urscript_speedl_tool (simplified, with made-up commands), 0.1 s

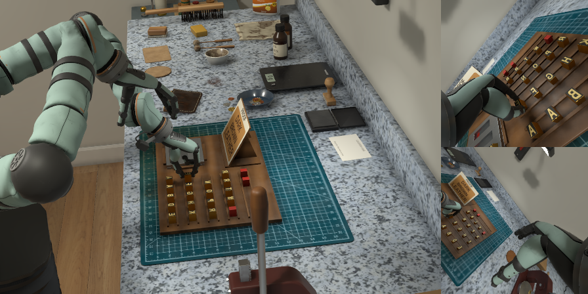R -181 626 1247, 0 100 0, 96 0 27, 81, tips 13 -10 103, 18 89 104, 3 90 105. L -138 910 1499, 0 100 0, -99 0 -12, 4, tips 13 -28 104, 13 -51 105, 6 -37 59. Base. Camera 952, -3 49 87, 100 6 0

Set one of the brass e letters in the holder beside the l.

right: speedl(in_tool([0.000, 0.000, 0.000, 0.00, 0.00, 0.00]), a=5)
right: rq_move(0)
right: set_thumb([0.000, 0.000, 0.000])
right: set_index([0.000, 0.000, 0.000])
right: set_middle([0.000, 0.000, 0.000])
left: speedl(in_tool([-0.040, 0.008, -0.075, -0.13, -0.05, 0.00]), a=5)
left: rq_move(255)
left: set_thumb([0.000, 0.000, 0.000])
left: set_index([0.000, 0.000, 0.000])
left: set_middle([0.000, 0.000, 0.000])
set_base([0.000, 0.000, 0.00])
